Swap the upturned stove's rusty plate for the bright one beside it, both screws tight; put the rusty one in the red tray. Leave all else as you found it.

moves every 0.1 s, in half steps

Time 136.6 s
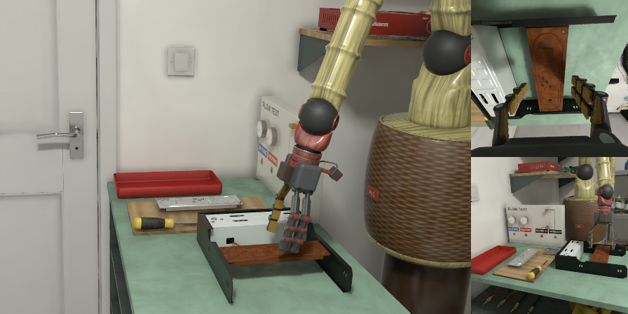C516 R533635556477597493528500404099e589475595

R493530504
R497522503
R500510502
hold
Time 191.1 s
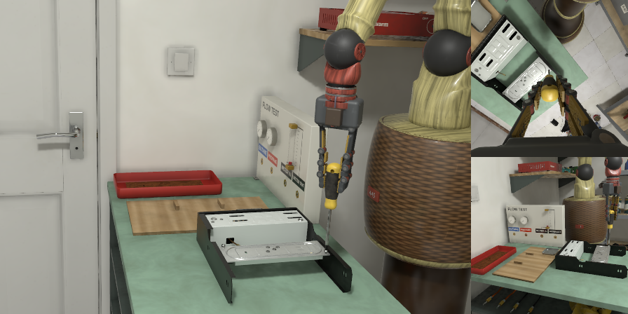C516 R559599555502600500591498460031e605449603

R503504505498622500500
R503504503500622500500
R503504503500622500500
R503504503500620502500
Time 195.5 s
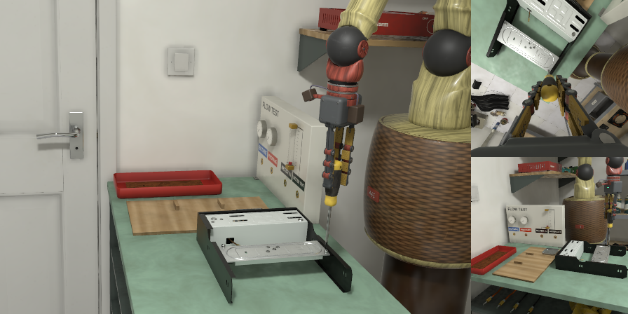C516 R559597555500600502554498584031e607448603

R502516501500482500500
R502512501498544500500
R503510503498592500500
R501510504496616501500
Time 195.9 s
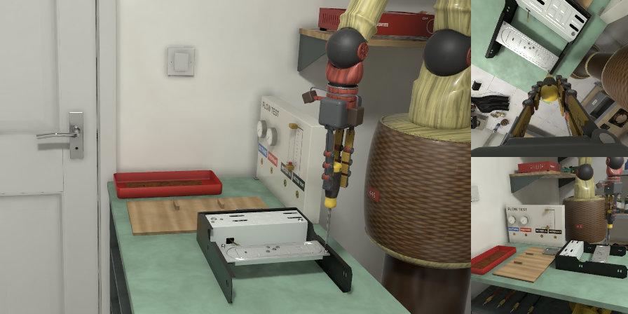C516 R560598555501600502563498578031e606449602

R501510504498620500500
R501510504499622502500
R503510503499622502500
R503510503499622504500
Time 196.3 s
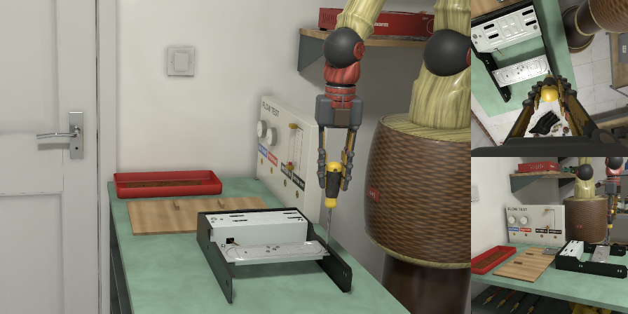C516 R559598555503600501600498492031e605449602

R503510505499622504500
R501510506499622504500
R501510506499622504500
R501510506499622504500
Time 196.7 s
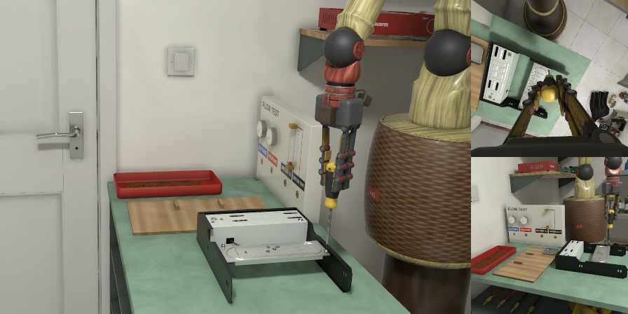C516 R559598555502600499558498418031e605449603

R503510505501622504500
R503510505500622502500
R505510505500622502500
R505510505500622502500
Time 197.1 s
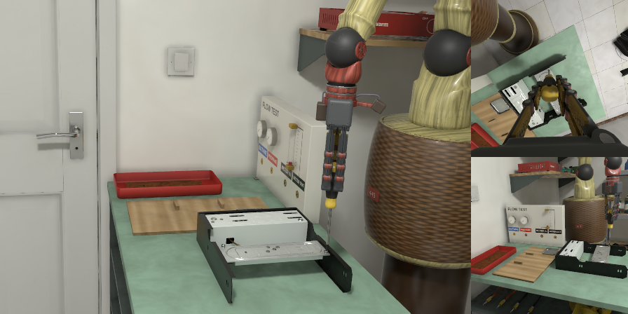C516 R559598555500600499475499403031e606448603

R505510505500622502500
R503510505499622502500
R503510505499622502500
R503510505499622502500
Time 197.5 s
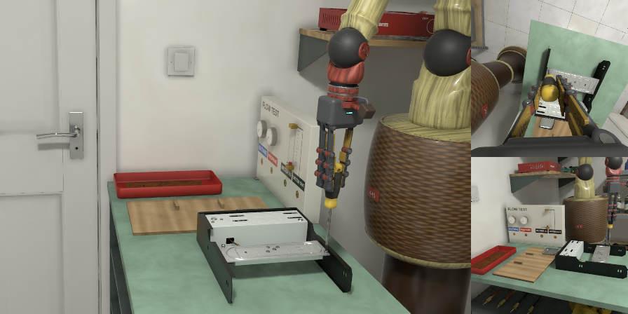C516 R559599555499600500410499457031e606448603

R503510503500622502500
R503510503498622500500
R503510505499614502500
R503510505499574502500
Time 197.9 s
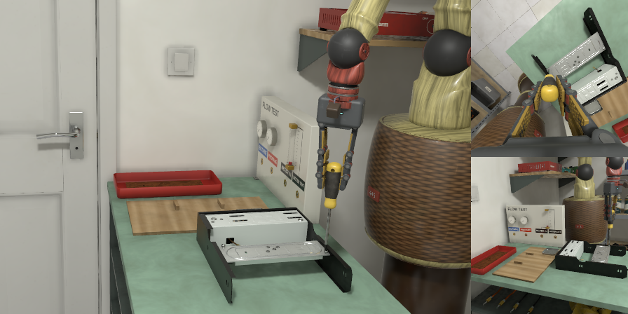C516 R559599555499600501405499531031e606448602

R503510503499530502500
hold
Re509528510
Re511528510
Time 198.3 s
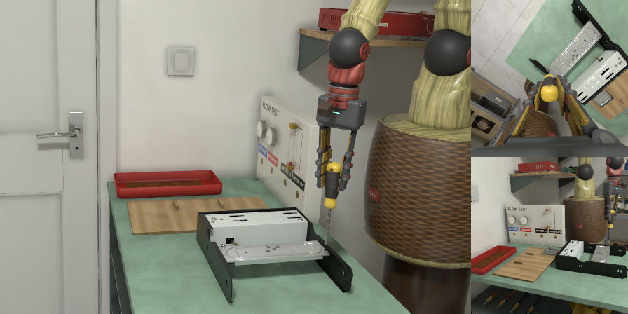C516 R559599555499600501414499551031e607449603

R503510505
hold
R503508505
R501496504
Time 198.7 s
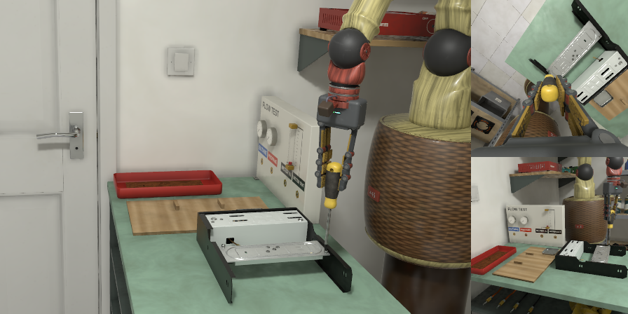C516 R560599555499600501414498551031e608450604

R503482503500500500500
R503474503500488500500
R505474505500472500500
R503484505500452500500
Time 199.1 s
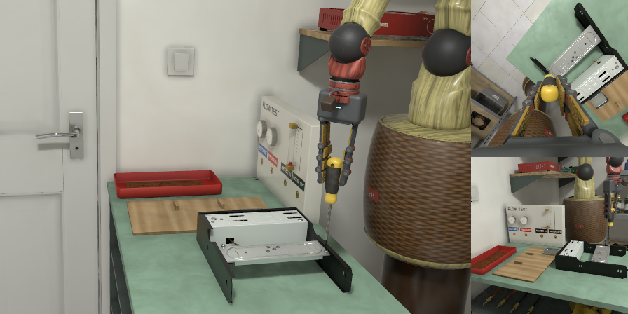C516 R560595555499600501409498542031e610448606

R502492501500436500500
R500498500501418498500
R500498500501404498500
R500498500501396498500
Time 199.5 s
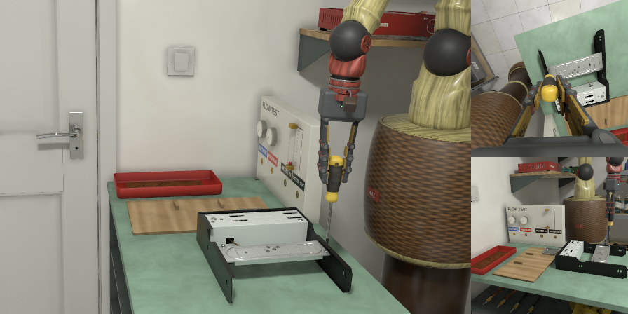C516 R560595555499600501401499486031e609448606

R502496501500392500500
R504494501500390500500
R504494501500390498500
R502496500501390498500
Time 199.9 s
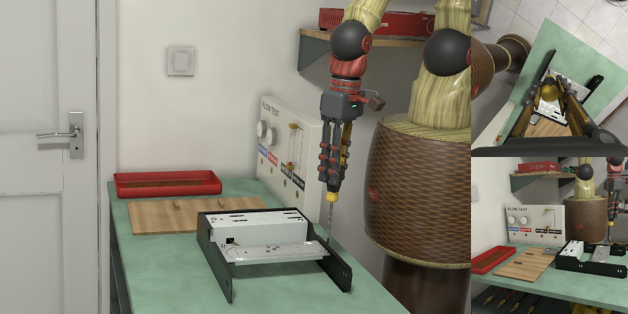C516 R560595555499600500440500420031e610448606

R500498500502392500500
R500498500500392500500
R502496500500390498500
R502496501500390498500
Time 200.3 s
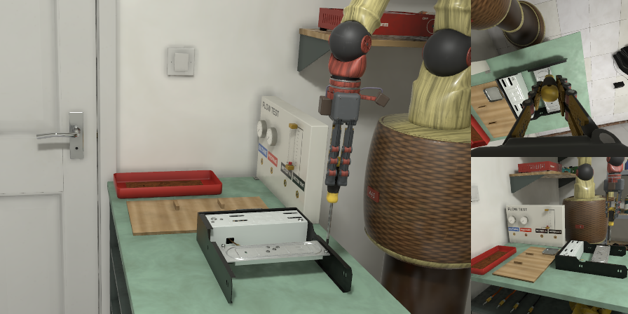C516 R560595554499600500516500401031e609448605

R502496501500390500500
R502498501500390500500
R502496500502390500500
R502496500502390500500
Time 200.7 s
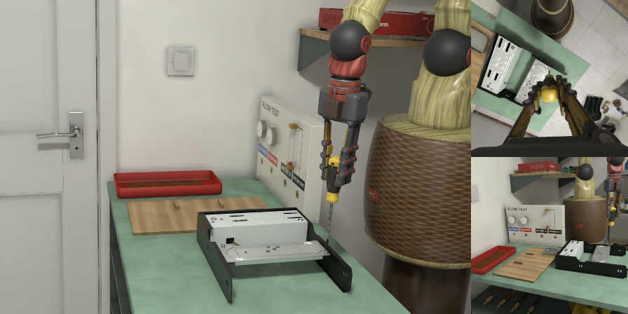C516 R560595553500600500582501443031e609448605

R500496500500392500500
R502496501500392500500
R502496501500390500500
R502496500500390500500
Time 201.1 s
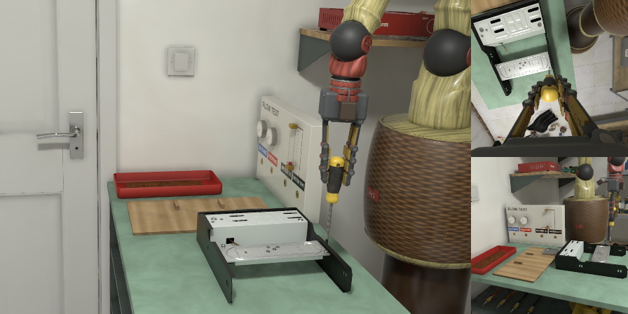C516 R560595553499600500598501519031e609448604

R502496500500390498500
R502496500500390498500
R502496501500390500500
R502496501500392500500
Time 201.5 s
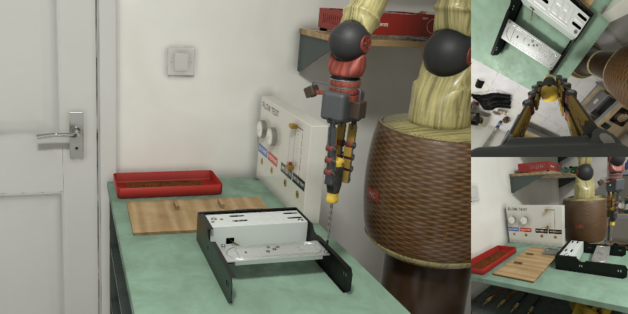C516 R560595552500600500563500578031e609448604

R502496501500392500500
R502496500500398500500
R502498500500408500500
R502496501500422500500
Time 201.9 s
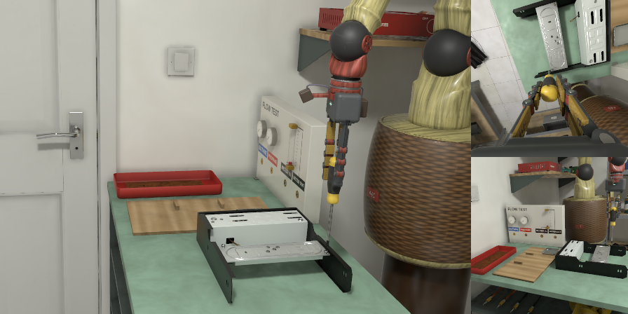C516 R560595552500600500484500599031e608448603

R501496504500436498500
R501496504498454499500
R500496502498470500500
R502496501500486500500
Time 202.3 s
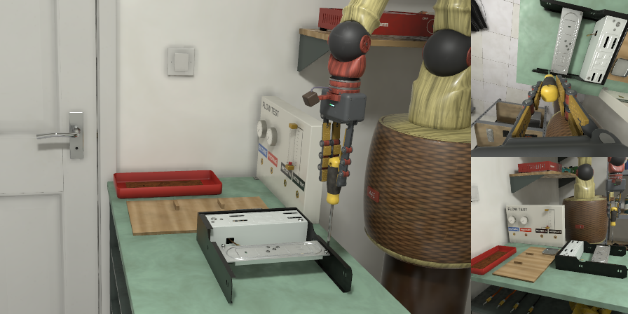C516 R560595552500600500450500587031e608447604

hold
R502498501500500500500
R500496502
hold
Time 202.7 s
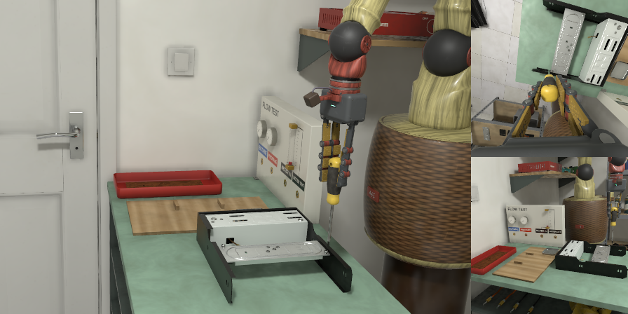C516 R560595552500600500448500586031e608448603

hold
hold
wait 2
R501498506500512500500
R502498508500526500500
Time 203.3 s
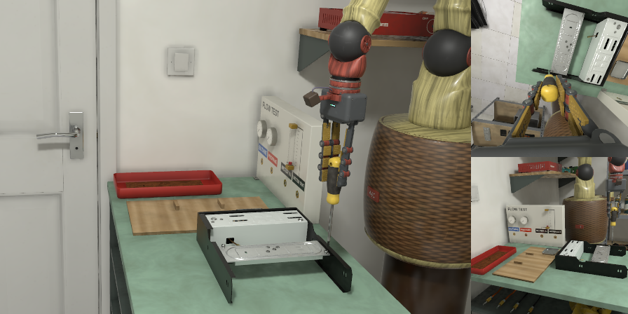C516 R560595552500600500449500586031e608448603

R502500510500542500500
R502502510500554500500
R501504512500566500500
R501504514502572500500
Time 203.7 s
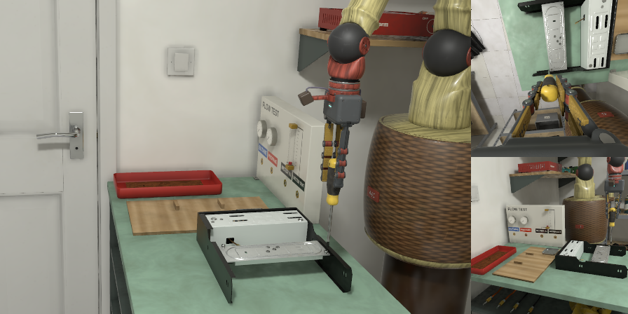C516 R560596553500600500480500598031e608448604

R501504512502568500500
R500502510500558500500
R500504508500542500500
R502506508500528500500
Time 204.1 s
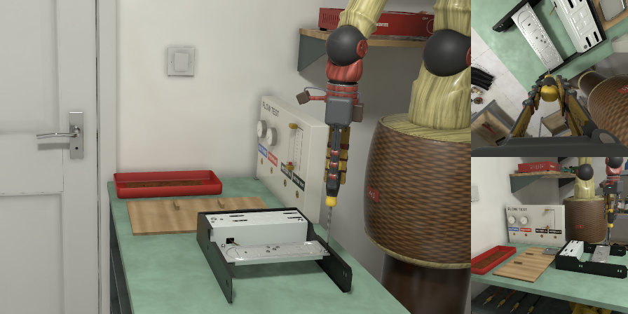C516 R560598555501600500529499596031e607448604

R501510506500514500500
R501510504500514500500
R501506504500550500500
R503506503500594500500
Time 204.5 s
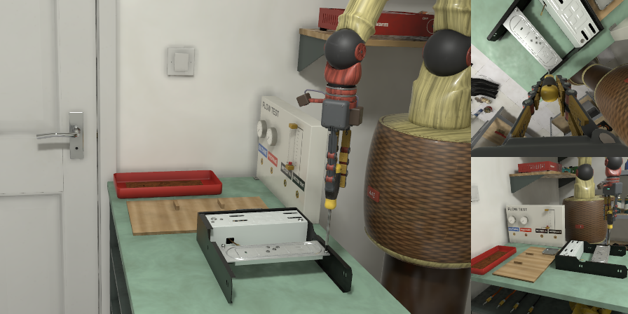C516 R559599555501600500548499588031e606449603

R503506503500616500500
R503504503500620500500
R503504503500622500500
R503504503500622500500
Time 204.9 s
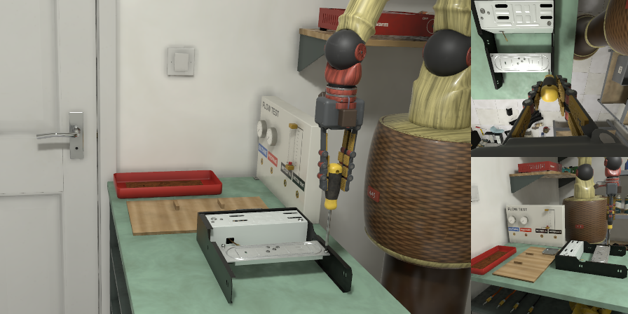C516 R560599555501600499595499531031e606449603

R503504503500622500500
R503504505500622500500
R503504505500622502500
R505504505500622502500
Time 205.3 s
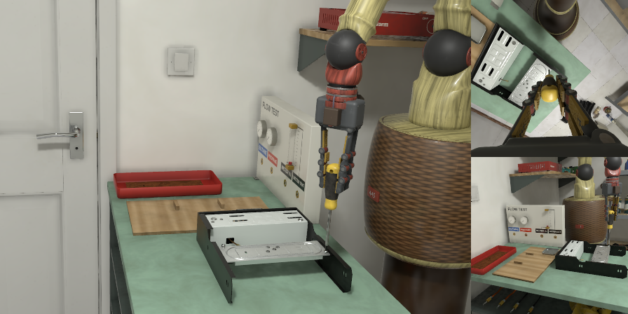C516 R560599555500600498584499446031e606449603

R503504503500622502500
R503504505500622500500
R503504505500622500500
R503504505500622502500
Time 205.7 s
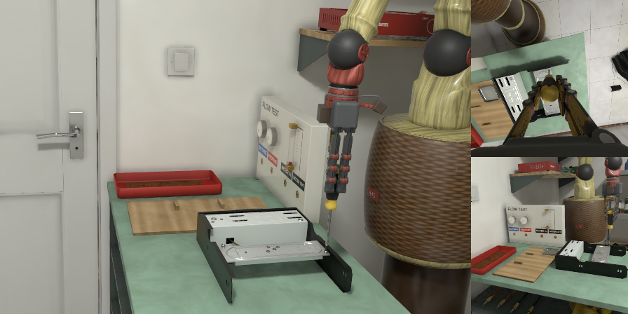C516 R560599555499600499500499400031e606448603

R503504503500622502500
R503504503500622500500
R503504505500622500500
R503504505500622502500
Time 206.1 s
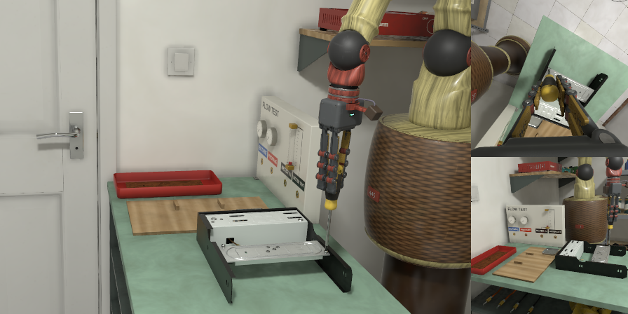C516 R560599555499600500422499437031e606449602

R503504505500622502500
R503504505500622502500
R503504503500622500500
R503504503500614500500
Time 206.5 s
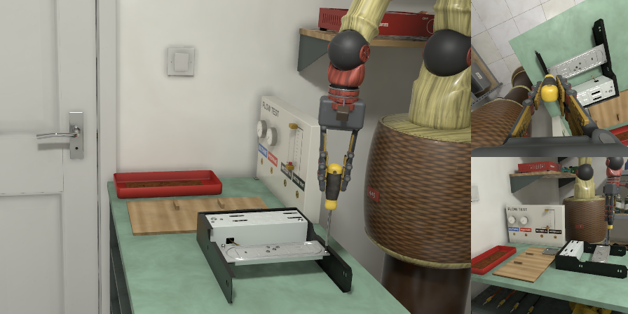C516 R560599555499600501402499521031e606449602

R503504503500572500500
R503504505500528500500
hold
hold
